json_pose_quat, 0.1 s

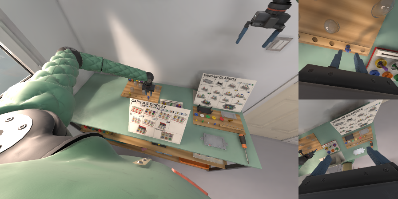R 851 -253 594, 0 0 -100, 0 -100 0, 110. L 726 276 86, 1 0 -100, 14 -99 0, 37. Base. Head 22 52. Camera 137 29 838, 56 23 -79, 37 -93 0
{"right": {"position": [0.851, -0.253, 0.594], "rotation": [0.001, 1.000, 0.000, -0.001], "gripper": 0.110}, "left": {"position": [0.726, 0.276, 0.086], "rotation": [0.001, 0.998, 0.069, 0.003], "gripper": 0.037}, "base": [0.000, 0.000, 0.000], "head": [0.384, 0.906]}

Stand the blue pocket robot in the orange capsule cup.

{"right": {"rotation": [0.000, 1.000, 0.000, 0.000]}, "left": {"position": [0.726, 0.276, 0.082], "rotation": [0.001, 0.998, 0.064, 0.002]}}
